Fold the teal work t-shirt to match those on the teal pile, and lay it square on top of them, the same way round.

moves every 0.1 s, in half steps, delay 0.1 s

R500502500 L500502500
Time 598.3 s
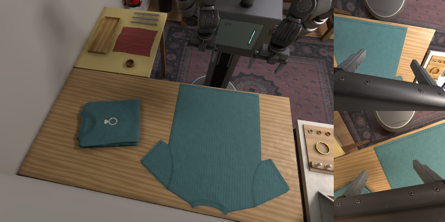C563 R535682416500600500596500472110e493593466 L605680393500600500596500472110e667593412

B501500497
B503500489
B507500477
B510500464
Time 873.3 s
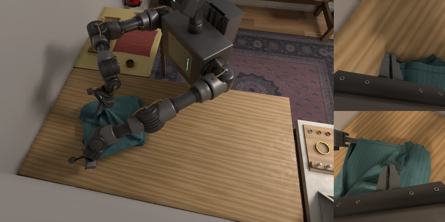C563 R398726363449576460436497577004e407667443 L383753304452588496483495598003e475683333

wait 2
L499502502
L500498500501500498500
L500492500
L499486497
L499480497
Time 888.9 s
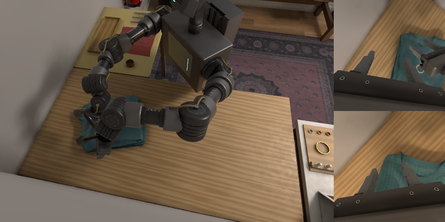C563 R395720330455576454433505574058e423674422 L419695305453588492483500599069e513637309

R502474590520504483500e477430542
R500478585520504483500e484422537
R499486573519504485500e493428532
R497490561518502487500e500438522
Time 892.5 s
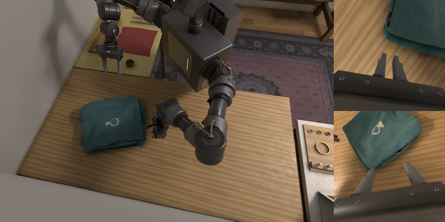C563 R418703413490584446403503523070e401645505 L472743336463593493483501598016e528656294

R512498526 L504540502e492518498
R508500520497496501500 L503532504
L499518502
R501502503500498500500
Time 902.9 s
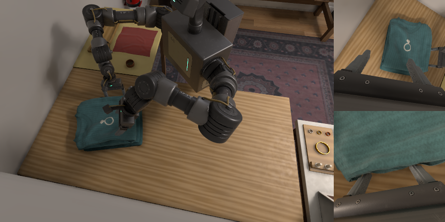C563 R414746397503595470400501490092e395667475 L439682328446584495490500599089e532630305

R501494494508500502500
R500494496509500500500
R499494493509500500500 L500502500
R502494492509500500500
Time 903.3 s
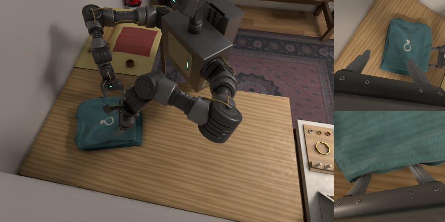C563 R414744396503597476400501490092e397664471 L439682328446584495490500599089e532630305

R502496492510500503500
R502498492510500503500
R500498491508500502500
R500500491507500499500
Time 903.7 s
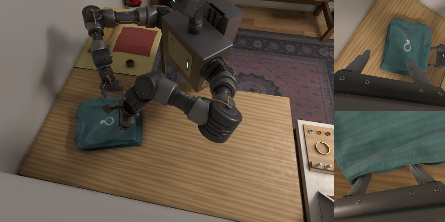C563 R414743394502598482400500490092e399661465 L439682328446584495490500599089e532630305

R501500494506500501500
R500502496
R501502498502500501500
hold
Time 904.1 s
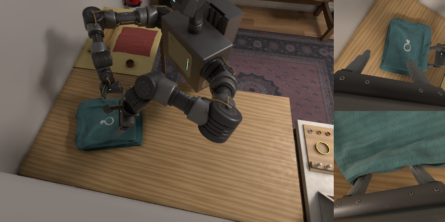C563 R414743393501599486400500490092e400660461 L439682328446584495490500599089e532630305

hold
R500502500
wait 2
R499502506
R498502513498500499500
R497500519
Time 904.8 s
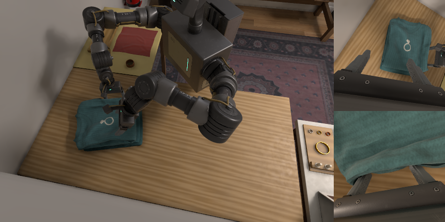C563 R414743393502599486400500490092e400660461 L439682328446584495490499599089e532630305

R499500524496500500500
R497498528496500500500
R497498532494500499500
R497494537494500499500e490484555
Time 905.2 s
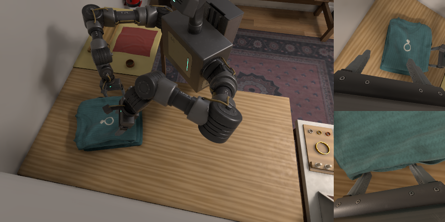C563 R414742398502599483400500490092e398661467 L439682328446584495490499599089e532630305

R497490541492500498500e491484563
R497482541491500500500e493486564
R496478536489500499500
R495474529489500499500
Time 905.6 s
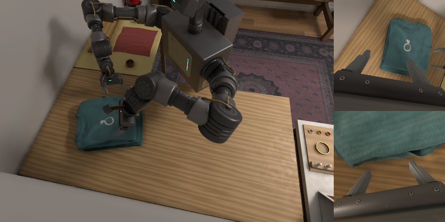C563 R413740405502598478400500490092e396659478 L439682328446584495490499599089e532630305

R496470522489500499500
R496466518489500499500
R496464513492500498500
R496464512492500498500
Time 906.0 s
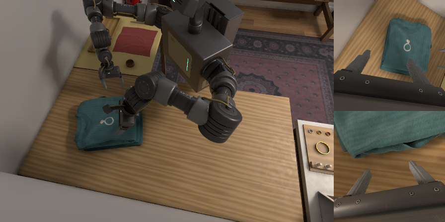C563 R412733410503595470400500490092e396658489 L439682328446584495490499599089e532630305

R496466507492500498500
R497468505494500499500
R497472505494500499500
R499478502
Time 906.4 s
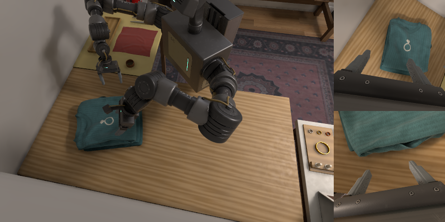C563 R411726412504594465400500491092e396656496 L439682328446584495490500599089e532630305

R499484502496500500500
hold
hold
hold
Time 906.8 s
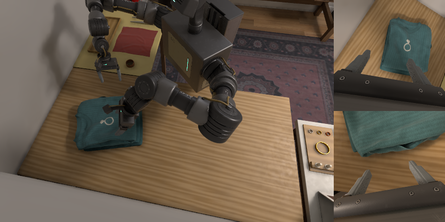C563 R411722413504593463400500491092e397655499 L439682328446584495490499599089e532630305

R498502499499504497500
R496504500497510496495
R493504501496514496500
R492506503496516496491
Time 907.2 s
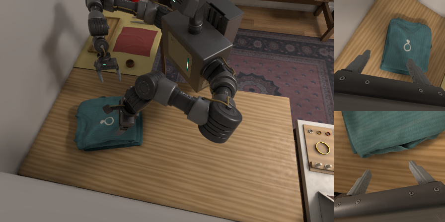C563 R410722413504592461400502495091e397655499 L439682328446584495490499599089e532630305

R489506504495520493500
R489508504493524492495
R487508503492526489500
R487508503490528488496
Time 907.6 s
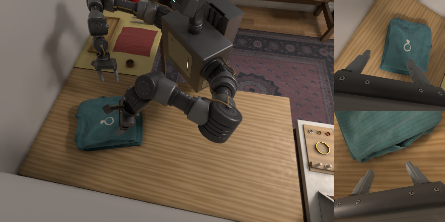C563 R408723413502590457401507509078e396658503 L439682328446584495490499599089e532630305

R483510503489532486500e502512528
R484510501489532486495e502510528
R483512503488532483500
R484512501488534483495
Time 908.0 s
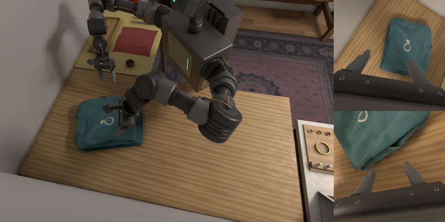C563 R405724413501587452405516527069e396661508 L439682328446584495490500599089e532630305

R483512503488534483500
R484510501488532483496
R485512499488530483500
R485514499488528483495
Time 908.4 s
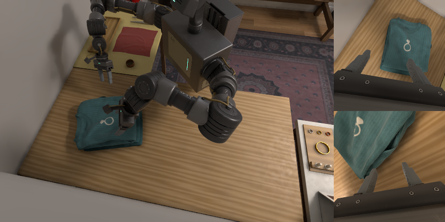C563 R402727414500583444418532548060e396666513 L439682328446584495490500599089e532630305

R486514497488526483500
R487514498490526484496
R487512498490524484500
R490514497490522484495
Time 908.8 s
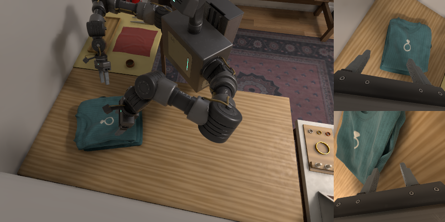C563 R399729413498579438433544559051e397671517 L439682328446584495490500599089e532630305

R490514497490522484500
R490514497490522484496
R490514497490520484500
R492514494492518485495
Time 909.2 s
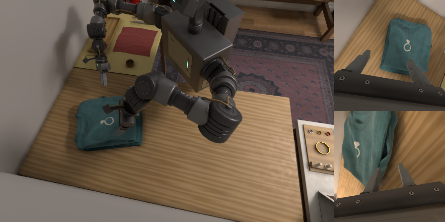C563 R397731413497575433448556565042e397676520 L439682328446584495490500599089e532630305

R492514494492518485500
R490514493492518485496
R490516493492516485500
R491516491492516485495e502506505
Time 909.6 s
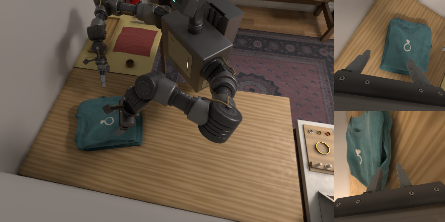C563 R395733412497572430461563567033e398680522 L439682328446584495490499599089e532630305

R493516492492516485500
R493516492494514486496
R494518490493512487500
R492516489493512487500
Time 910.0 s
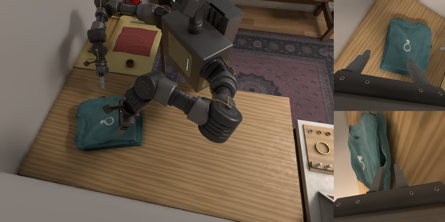C563 R394737410497568427476571567024e398682522 L439682328446584495490500599089e532630305

R494516490495512488500
R494514490496510491500
R497512492497508492500
R497512492496506494500
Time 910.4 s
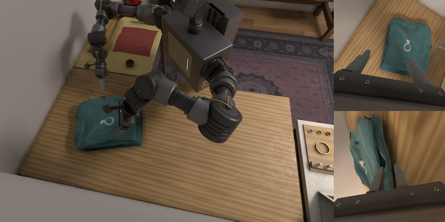C563 R392739407496566425487574566024e398686522 L439682328446584495490500599089e532630305

R497510492496504494500
R498510495496504494500
R498506495
R500506496499502497500
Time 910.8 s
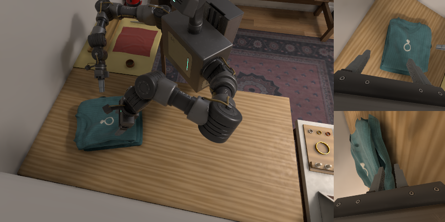C563 R392741406496564423492576564024e398688521 L439682328446584495490500599089e532630305

hold
hold
R500502500
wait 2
R501502498502502501500
R503500495506502501500
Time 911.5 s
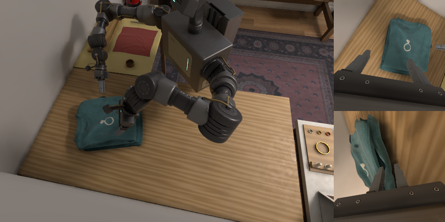C563 R392741406496564423493576564024e397688521 L439682328446584495490500599089e532630305

R502498492511502501500
R501500489514502503500
R502504492514502503500
R503504490514502503500
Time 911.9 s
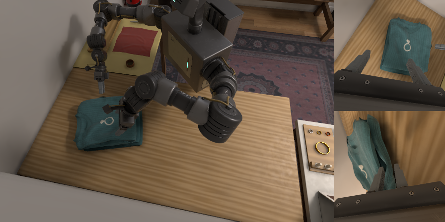C563 R392741404494570428493571570024e396686516 L439682328446584495490500599089e532630305

R502506492513502502500
R501506489513500502500
R500510491510500503500
R499510493508500502500
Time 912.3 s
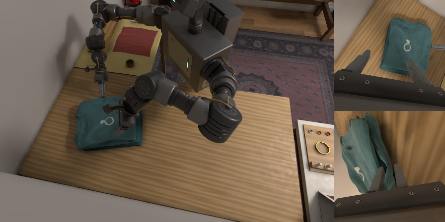C563 R392742402493576435493565576024e394683510 L439682328446584495490500599089e532630305

R501512494506502501500
R499512493
R499512493502500501500
R499514493
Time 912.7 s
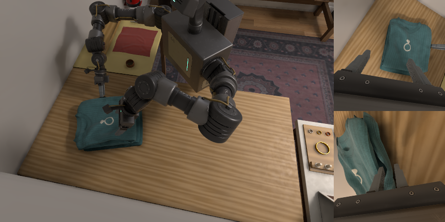C563 R392744401492578438493562578024e394682505 L439682328446584495490500599089e532630305

R499512493
R499512493
R499512493
R500512496
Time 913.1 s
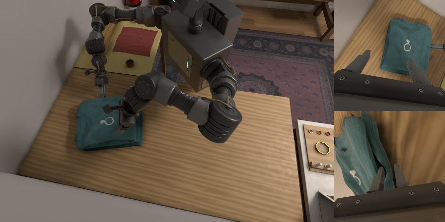C563 R392746399492578438493562578024e393683504 L439682328446584495490500599089e532630305

R499510497
R501506498
hold
hold
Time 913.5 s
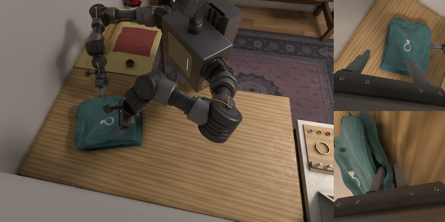C563 R392747399492578438493562578024e393684503 L439682328446584495490500599089e532630305

hold
R499504497
R499506497500500500495
R500506496
R500504496500500500490
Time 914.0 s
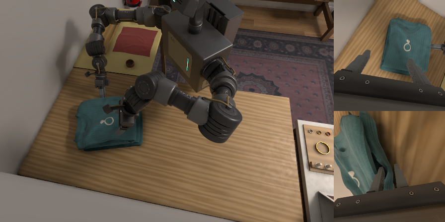C563 R392747398492578438493562578024e393684503 L439682328446584495490500599089e532630305

R501500494
R500498496500500500493
R500498496500500500493
R500498496500500500495
